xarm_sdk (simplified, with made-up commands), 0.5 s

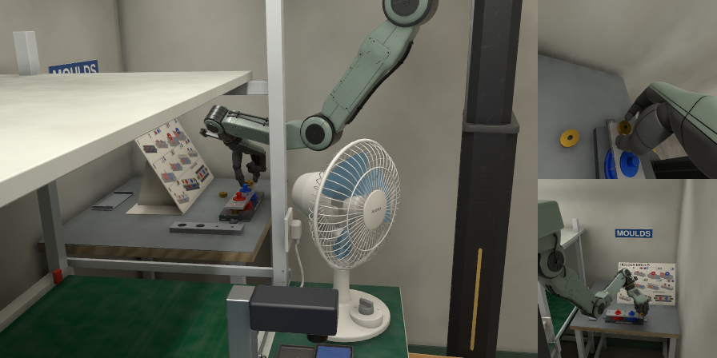R 607 -200 867, -2 -3 -100, -46 -89 4, 20, tips 20 28 149, 20 84 150, 8 52 90, -13 48 79. Base. Camera -59 1437 1371, 33 -90 -27, -94 -33 -3
arm.set_servo_cartesian([606.8, -200.1, 867.3, 177.9, 0.1, -27.6])
arm.set_gripper_position(149)
arm.move_thumb(19.6, 28.4, 148.7)
arm.move_index(20.0, 83.5, 150.0)
arm.move_middle(8.3, 51.9, 89.5)
arm.move_ring(-13.1, 48.1, 79.2)
base.move(0.0, 0.0, 0.0)

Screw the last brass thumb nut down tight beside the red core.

arm.set_servo_cartesian([608.5, -199.7, 881.5, 177.9, 0.1, -26.8])
arm.set_gripper_position(172)
arm.move_thumb(19.5, 25.9, 148.7)
arm.move_index(20.0, 86.5, 150.0)
arm.move_middle(8.2, 52.0, 89.8)
arm.move_ring(-13.1, 48.1, 79.3)
base.move(-0.1, 0.0, 0.0)
